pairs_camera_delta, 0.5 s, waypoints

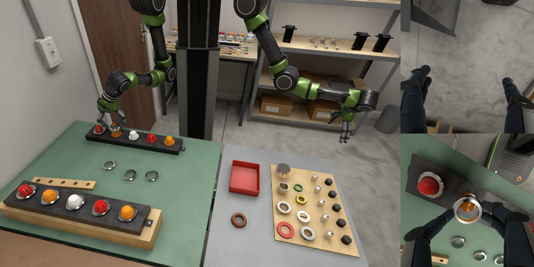R -419 -41 1066, -3 76 65, 94 -21 28, 47, tips 0 -32 144, 12 32 146, -12 32 146. L 705 -15 1136, -3 76 65, -1 -65 76, 126, tips 0 75 145, 12 -74 147, -12 -74 147. Camera 761, 3 -76 -65

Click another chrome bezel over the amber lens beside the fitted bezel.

R: position x=-1 y=+10 z=+9 rotation rx=+0.2 ry=+0.3 rz=-0.3 grip=-15 thumb thumb_x=+0 thumb_y=+22 thumb_z=-6 index index_x=+0 index_y=-19 index_z=-5 middle middle_x=+0 middle_y=-18 middle_z=-4 | L: position x=+0 y=+0 z=+0
